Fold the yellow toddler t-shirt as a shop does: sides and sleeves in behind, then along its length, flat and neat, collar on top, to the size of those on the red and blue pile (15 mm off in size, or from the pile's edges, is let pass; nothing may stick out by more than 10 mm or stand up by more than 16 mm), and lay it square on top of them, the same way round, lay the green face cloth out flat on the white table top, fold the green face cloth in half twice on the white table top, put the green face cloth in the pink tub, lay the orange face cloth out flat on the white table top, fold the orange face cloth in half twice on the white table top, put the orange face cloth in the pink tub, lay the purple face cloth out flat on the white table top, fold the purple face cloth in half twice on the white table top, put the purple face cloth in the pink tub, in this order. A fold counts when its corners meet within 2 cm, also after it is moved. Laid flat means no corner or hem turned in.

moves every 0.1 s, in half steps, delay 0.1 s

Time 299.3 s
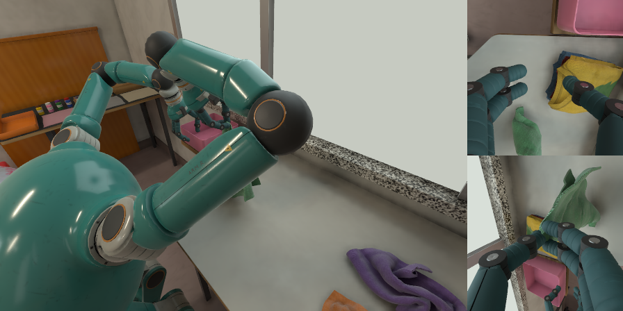C534 R490569397545584530435554446000t500493646i512505648m488504646e514539328 L450608455520597516574475562040t500529646i512472646m488472647e373552480

R522470492502502492500 L500500500502500500500
R513484496 L500500500
hold
R500500500
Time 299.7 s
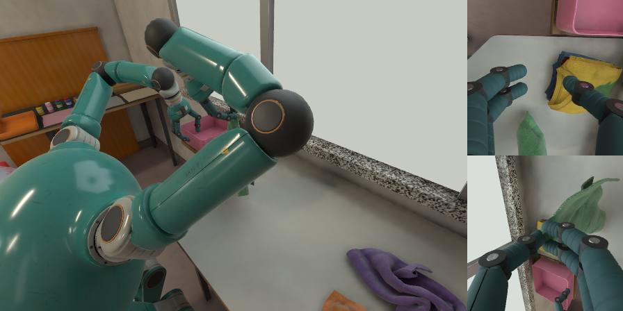C534 R494562396549582530437557448000t500493646i512505648m488504646e514538325 L451608455520597517574474562040t500529646i512472646m488472647e374552480

hold
hold
hold
hold
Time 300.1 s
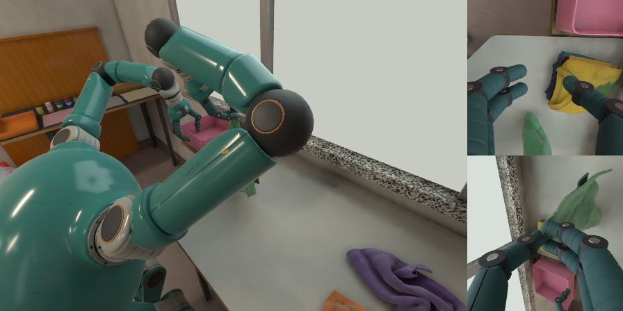C534 R494562395550582530437557448000t500493646i512505648m488504646e514538325 L451608455520597517574474562040t500529646i512472646m488472647e374551480

hold
hold
hold
hold
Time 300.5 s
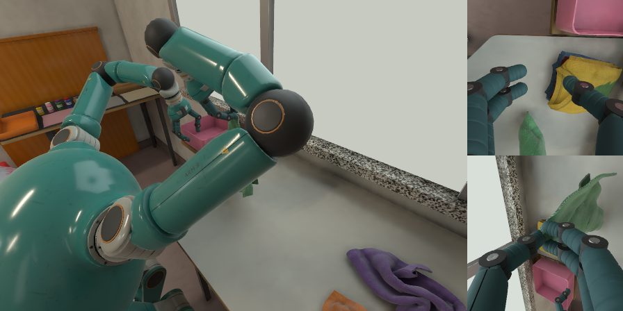C534 R494562396550582530437557448000t500493646i512505648m488504646e514538325 L451608455520597517574474562040t500529646i512472646m488472647e374551480

hold
hold
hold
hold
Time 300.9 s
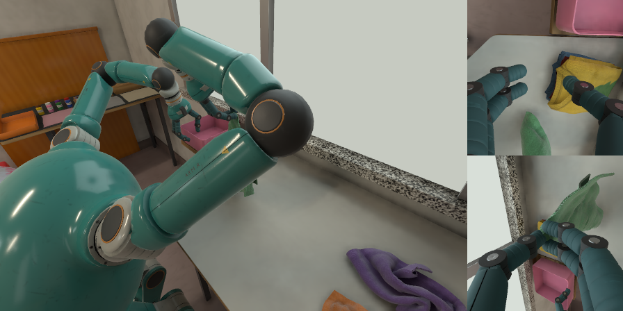C534 R494562396550582530437557448000t500493646i512505648m488504646e514538325 L451608455520597517574474562040t500529646i512472646m488472647e374551480

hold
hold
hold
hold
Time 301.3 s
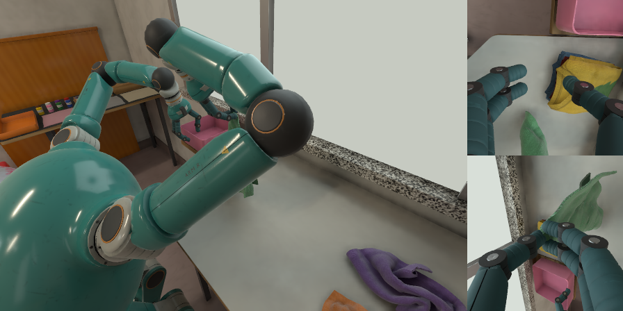C534 R494562396550582530437557448000t500493646i512505648m488504646e514538325 L451608455520597517574474562040t500529646i512472646m488472647e374551480

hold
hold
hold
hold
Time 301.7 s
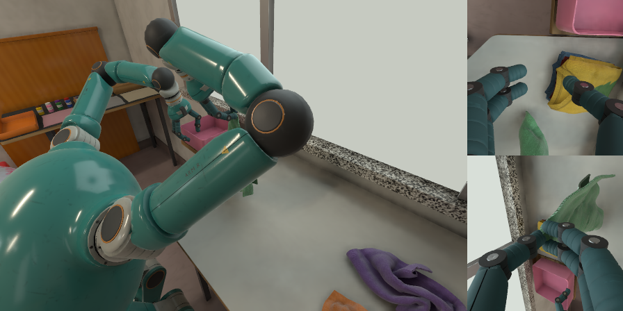C534 R494562396550582530437557448000t500493646i512505648m488504646e514538325 L451608455520597517574474562040t500529646i512472646m488472647e374551480

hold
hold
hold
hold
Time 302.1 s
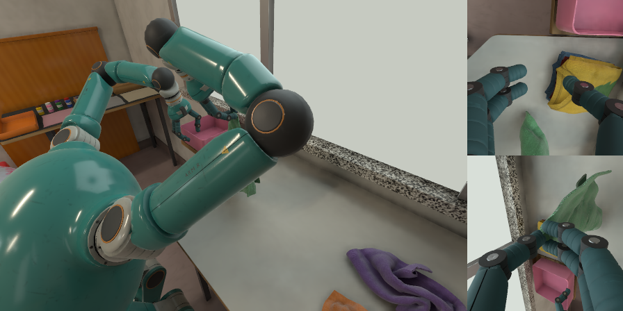C534 R494562396550582530437557448000t500493646i512505648m488504646e514538325 L451608455520597517574474562040t500529646i512472646m488472647e374551480

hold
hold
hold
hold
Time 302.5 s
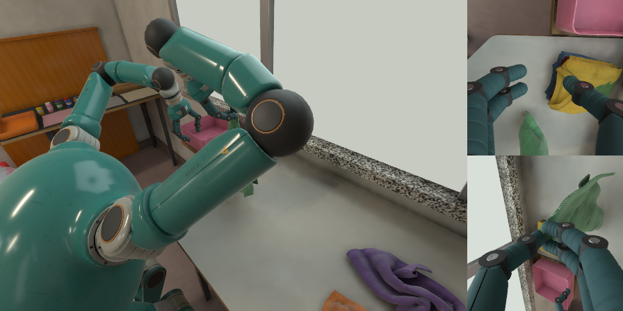C534 R494562396550582530437557448000t500493646i512505648m488504646e514538325 L451608455520597517574474562040t500529646i512472646m488472647e374551480

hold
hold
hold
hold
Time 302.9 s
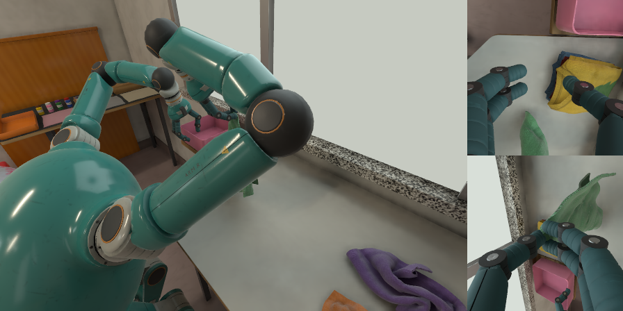C534 R494562396550582530437557448000t500493646i512505648m488504646e514538325 L451608455520597517574474562040t500529646i512472646m488472647e374551480

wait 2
B500499500
B498495499
B495489497
B493483496
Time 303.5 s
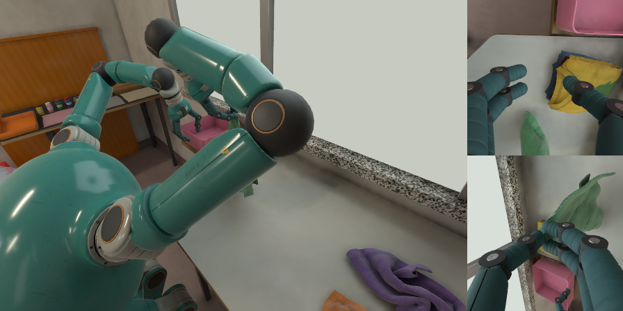C534 R495562395550582530437557448000t500493646i512505648m488504646e514538324 L451608454520597516574474562040t500529646i512472646m488472647e374551479

B491478495
B489473494
B487469493
B486467493
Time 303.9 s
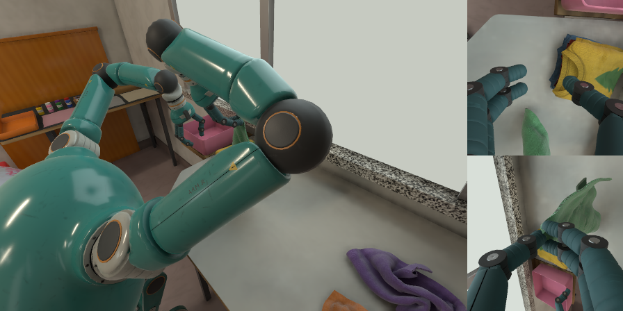C534 R499562384550582529436557449000t500493646i512505648m488504646e517538313 L456608444520597516575474560040t500529646i512472646m488472647e380552470

B486466493
B486465492
B485466492
B486467493
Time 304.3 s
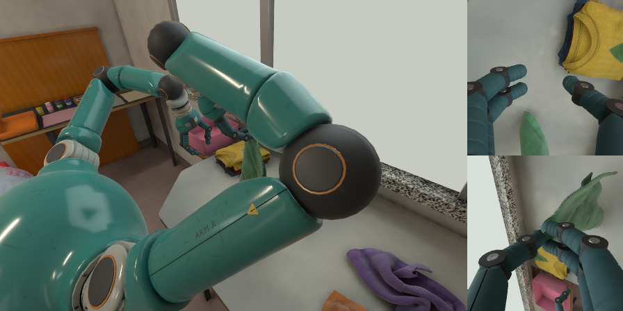C534 R506562366551582528435557450000t500493646i512505648m488504646e522538295 L464608427520597516577474559040t500529646i512472646m488472647e388551455

B487470493
B489474494
B491478495
B493483496
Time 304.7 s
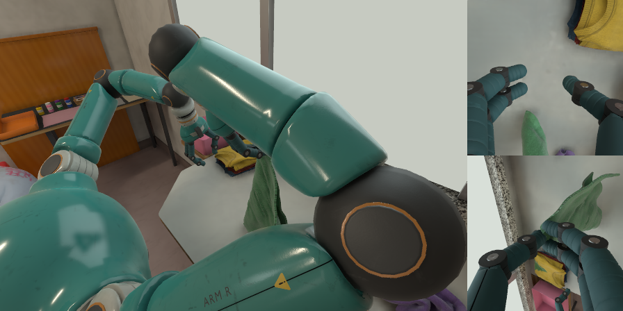C534 R511562350551582527434557452000t500493646i512505648m488504646e526538278 L471607411521597516578474557040t500529646i512472646m488472647e396551442

B495488497
hold
hold
hold
